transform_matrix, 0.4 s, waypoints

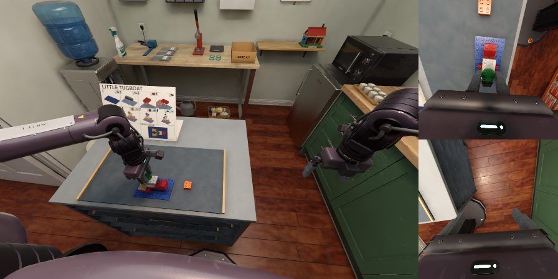R 439 -335 206, 0 0 -100, 0 -100 0, 110. L 382 304 124, 0 0 -100, -100 -6 0, 30. Base. Camera 133 12 668, 66 11 -75, 16 -99 0
right matrix: 1.000 0.000 -0.002 0.439 0.000 -1.000 0.000 -0.335 -0.002 0.000 -1.000 0.206; gripper: 0.110
left matrix: 0.058 -0.998 -0.001 0.382 -0.998 -0.058 -0.001 0.304 0.001 0.001 -1.000 0.124; gripper: 0.030
base: 0.000 0.000 0.000

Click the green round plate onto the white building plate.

right matrix: 1.000 0.000 -0.001 0.439 0.000 -1.000 0.000 -0.335 -0.001 0.000 -1.000 0.206
left matrix: 0.056 -0.998 0.000 0.382 -0.998 -0.056 -0.001 0.303 0.001 0.000 -1.000 0.114; gripper: 0.000
base: 0.000 0.000 0.001
